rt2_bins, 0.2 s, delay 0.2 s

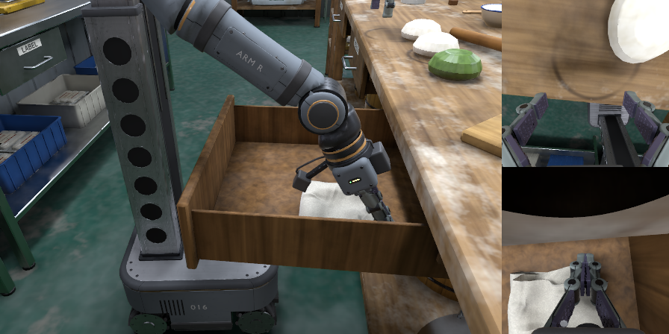R 376 -442 664, 49 -12 -86, -23 -97 0, 0. L 532 216 854, 0 0 -100, 0 -100 0, 106. Camera 164 -908 1079, 0 84 -54, 100 -1 -3

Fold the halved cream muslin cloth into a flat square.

0 121 131 144 129 129 128 219 128 128 128 128 128 128 0
